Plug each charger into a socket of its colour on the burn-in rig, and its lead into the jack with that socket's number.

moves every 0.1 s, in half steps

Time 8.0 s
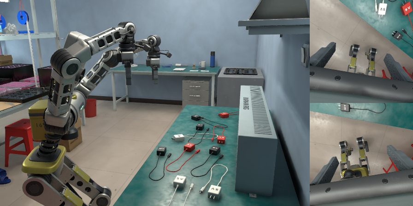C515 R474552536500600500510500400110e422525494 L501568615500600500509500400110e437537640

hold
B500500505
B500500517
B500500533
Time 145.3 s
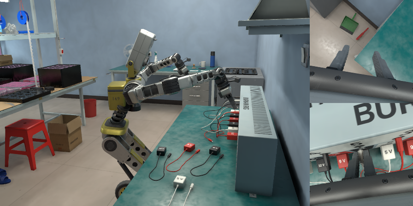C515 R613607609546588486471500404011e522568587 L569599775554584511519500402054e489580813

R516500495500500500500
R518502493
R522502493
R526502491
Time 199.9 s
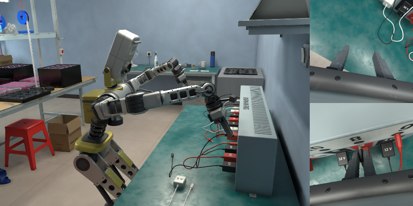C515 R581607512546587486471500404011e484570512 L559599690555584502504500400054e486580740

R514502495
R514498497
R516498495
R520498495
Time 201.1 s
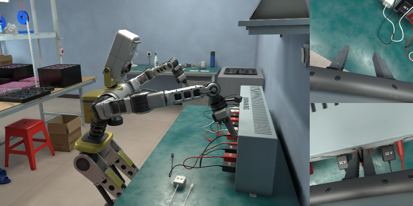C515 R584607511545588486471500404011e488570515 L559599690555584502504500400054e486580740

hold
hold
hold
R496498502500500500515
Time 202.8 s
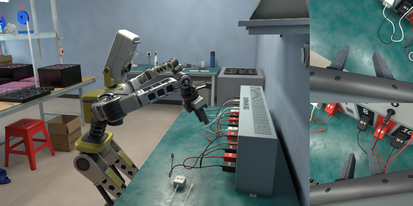C515 R554595523545587519539500408029e462572497 L559599690555584502504500400054e486580740

R413552537500410500500
R417564535500410502500
R419572533502412502500
R425582531502420502500
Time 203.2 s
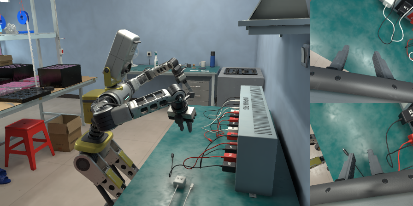C515 R534609532520588544591500459029e454580493 L559599690555584502504500400054e486580740

R433586529500432500500
R447584526500454500500
R463576523500476500500e484516495
R479562519e490508498
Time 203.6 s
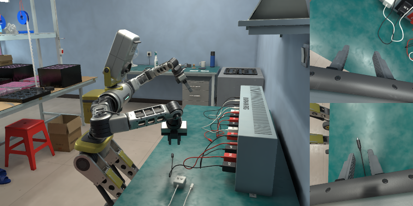C515 R522627538503587548600499494029e451586492 L559599690555584502504500400054e486580740

R489544514
R496524508
hold
hold
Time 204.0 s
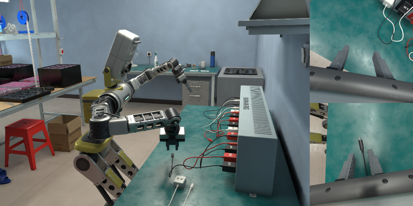C515 R520634540503587548600500495029e450587491 L559599690555584502504500400054e486580740

hold
hold
R502516508
R501534518
R501544524
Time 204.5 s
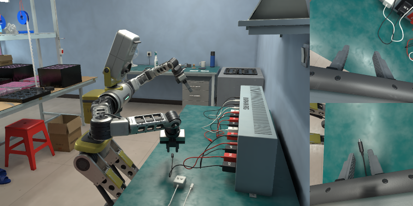C515 R521638542503588548600500495029e451588492 L559599690555584502504500400054e486580740

R501542524
R499538522
R499530518
R502520510
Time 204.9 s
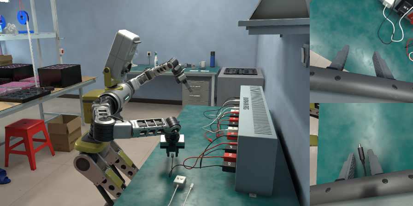C515 R521646547503588548600500495029e453589492 L559599690555584502504500400054e486580740

R502510504500500500471
hold
R500500500
hold
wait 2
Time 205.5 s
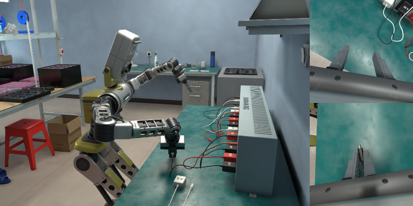C515 R521647547503588548600500495011e453590492 L559599690555584502504500400054e486580740

R502476502
R508448504500504500500
R524422507500520500500e504474502
R540408508500542500500
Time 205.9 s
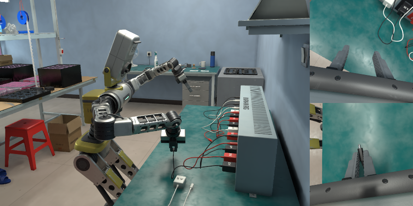C515 R522639547504588548600500491011e454587492 L559599690555584502504500400054e486580740

R554406504500564502500
R564416498500576500500
R572428491500582500500
R575440487500584500500e528466513
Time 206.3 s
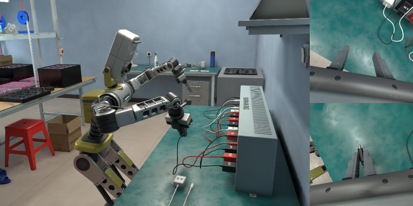C515 R537618547529588538579500439011e457581494 L559599690555584502504500400054e486580740

R577450483500586500500e535458519
R577458479500586500500
R583466475500584500500
R587472471500584498500
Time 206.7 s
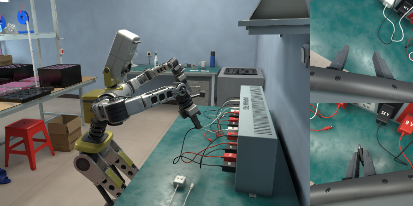C515 R554608543546588513527500404011e467572500 L559599690555584502504500400054e486580740

R595480466500582498500e572462555
R599490464500574500500e580468567
R593500467500552500500
R581506473500528498500
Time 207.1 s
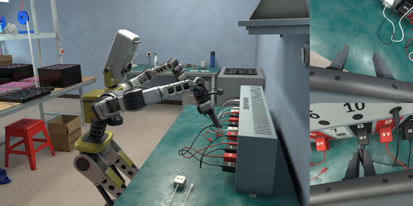C515 R575605536546588488476500403011e484566513 L559599690555584502504500400054e486580740

R563508476500512498500
R547508484
R524506493
hold
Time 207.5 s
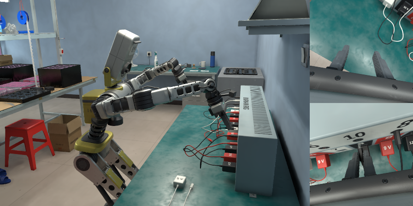C515 R585607532546587486471500404011e491568519 L559599690555584502504500400054e486580740

R500500500
hold
R502502500
R506502498
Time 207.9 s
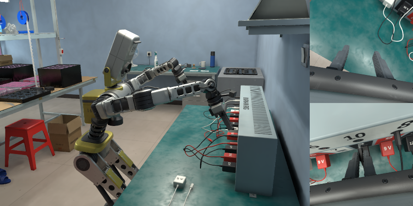C515 R585607532547587486471500404011e491568520 L559599690555584502504500400054e486580740

R512500496
R516500497
R516500497
R516502497
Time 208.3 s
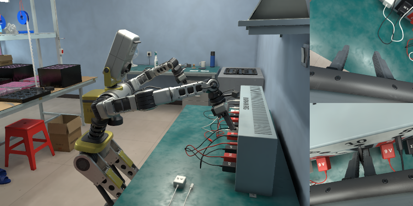C515 R588607531546588486471500404011e493569522 L559599690555584502504500400054e486580740

R518502495
R520502493
R524502493
R526502491
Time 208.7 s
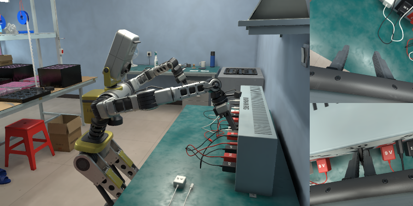C515 R589607531545588486471500404011e495570525 L559599690555584502504500400054e486580740

R528502491498500496500
hold
hold
R512500496
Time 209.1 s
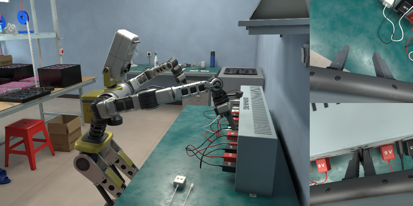C515 R590607531542590486471499404011e497570527 L558598690555584502504500400054e486580740

R498500500
R496500502e483490479
hold
R498500502
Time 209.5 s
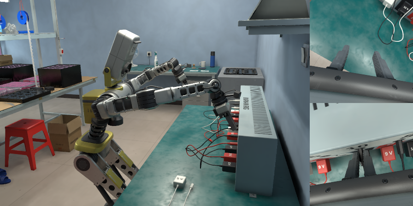C515 R590607531546587485471500404011e494569523 L559599690555584502504500400054e487580740

hold
R498500502500500500515
hold
hold
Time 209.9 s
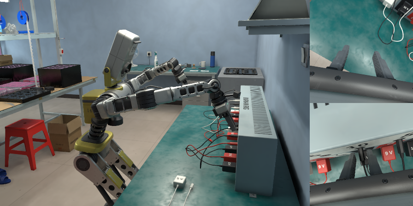C515 R589607531546587485471499404026e494569523 L559599690555584502504500400054e486580740

hold
R498496500
R486478499
R468460497500498500500
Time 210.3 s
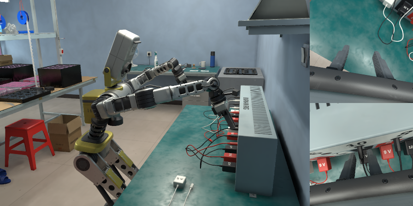C515 R587604531546587485471499404026e493568523 L559599690555584502504500400054e486580740

R445450482500488500500
R427456465502474500532
R418474447502460500500
R416492437500448500500
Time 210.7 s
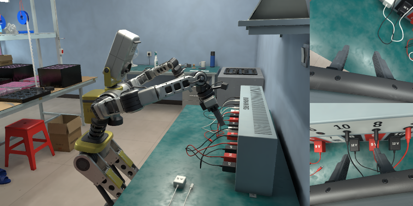C515 R571596522549587497493500400058e479567509 L559599690555584502504500400054e486580740

R419510431500440500500e414532433
R421520429500436500500e420538445
R423528429500432500500e433538459
R423534431500430500500
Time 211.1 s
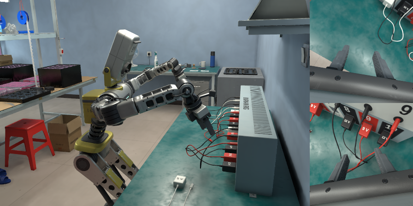C515 R554601507545587520541500409058e462574497 L559599690555584502504500400054e486580740

R423538431500430500500
R425542429500430500500
R427546429500434500500
R429550431500440500500
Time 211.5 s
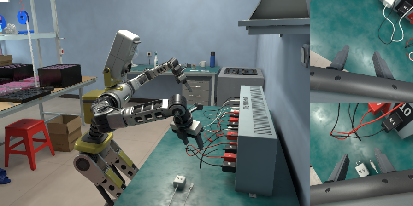C515 R537610492530587540580500440058e455581493 L559599690555584502504500400054e486580740

R430558435500448500500
R434564439500456500500
R446566448498472500500
R461566463498488500500e484512495
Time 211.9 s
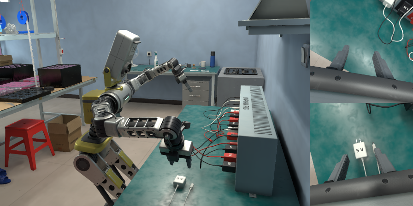C515 R524624479518586547593500463058e455585493 L559599690555584502504500400054e486580740

R477558481
R490546496
R498526500
R500508500
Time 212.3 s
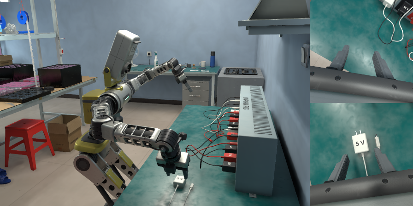C515 R522632478518587547593500464058e452587492 L559599690555584502504500400054e486580740

hold
hold
R504516510
R507534518
R507542522
